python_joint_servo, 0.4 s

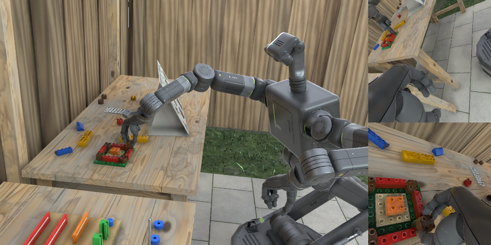R joints 119 9 -119 51 80 -84 105, 730 -174 50, 3 1 -100, 47 -88 0, 24, tips 15 27 124, 24 66 125, 6 66 125, -10 43 56, -22 42 51. L joints 42 106 -27 101 140 -76 -77, 387 438 106, 0 0 -100, -26 96 0, 28, tips 15 -25 124, 24 -68 125, 6 -68 125, -10 -40 66, -21 -39 60. Torso joints 116. Base. Camera 925 1210 724, -27 -88 -38, -96 27 6
right.servo_j([2.075, 0.150, -2.080, 0.892, 1.401, -1.464, 1.835])
right.gripper.move(0.024)
right.move_thumb(0.015, 0.027, 0.124)
right.move_index(0.024, 0.066, 0.125)
right.move_middle(0.006, 0.066, 0.125)
right.move_ring(-0.010, 0.043, 0.056)
right.move_little(-0.022, 0.042, 0.051)
left.servo_j([0.732, 1.849, -0.480, 1.768, 2.439, -1.324, -1.340])
left.gripper.move(0.028)
left.move_thumb(0.015, -0.025, 0.124)
left.move_index(0.024, -0.068, 0.125)
left.move_middle(0.006, -0.068, 0.125)
left.move_ring(-0.010, -0.040, 0.066)
left.move_little(-0.021, -0.039, 0.060)
torso.move(0.116)
base.move(0.000, 0.000, 0.000)

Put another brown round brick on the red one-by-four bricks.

right.servo_j([2.047, 0.145, -2.081, 0.880, 1.388, -1.448, 1.842])
right.gripper.move(0.009)
right.move_thumb(0.018, 0.050, 0.117)
right.move_index(0.022, 0.054, 0.121)
right.move_middle(0.006, 0.056, 0.121)
right.move_ring(-0.011, 0.042, 0.056)
right.move_little(-0.021, 0.041, 0.052)
left.servo_j([0.727, 1.843, -0.471, 1.765, 2.434, -1.327, -1.335])
